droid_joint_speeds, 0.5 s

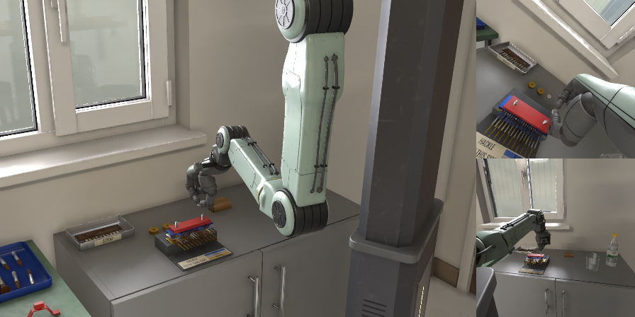R joints 37 -5 108 7 -67 -11, 473 -249 915, 1 0 -100, 89 -46 1, 2, tips 22 41 129, 24 72 131, 8 53 77, -13 52 68. Torso joints 795. Base. Camera -319 1050 1653, 43 -83 -36, -88 -47 2

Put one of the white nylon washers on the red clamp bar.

[-0.01, -0.07, -0.01, 0.00, 0.09, 0.00, 1.00, 0.000, 0.000, 0.000, 0.000, 0.000, 0.000, 0.000, 0.000, 0.000, 0.000, 0.000, 0.000, 0.000, 0.000, 0.000, 0.000]
